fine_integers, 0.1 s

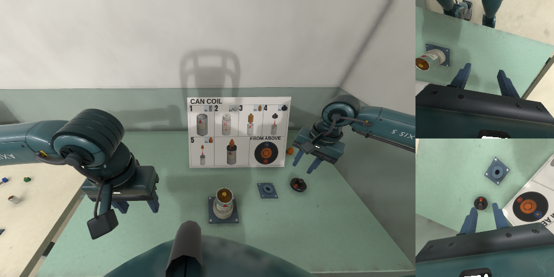R 388 -352 948, 0 1 -100, 74 67 0, 34. L 280 129 1002, 0 0 -100, 8 100 0, 60. Base. Camera 113 -9 1344, 74 -8 -66, -10 -99 0
38839,-35217,94807,-12671,-28703,-99,3399,27998,12879,100200,-1293,-31376,36,5979,0,0,0

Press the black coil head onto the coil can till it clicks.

39204,-38463,93007,-14292,-27966,28,3399,27983,12885,100204,-1295,-31375,29,5979,0,1,0
